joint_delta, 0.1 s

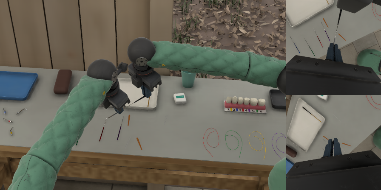R joints 80 56 -71 102 -110 107 137, 806 -419 169, 11 -27 -96, -99 10 -14, 6. L joints 84 6 -76 81 -98 77 -23, 816 -287 171, 9 -41 -91, -99 8 -14, 2. Torso joints 574. Camera 27 538 1069, 51 -62 -59, -77 -64 0

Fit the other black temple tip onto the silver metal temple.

R500500500500500500500494 L500500500499501501499511
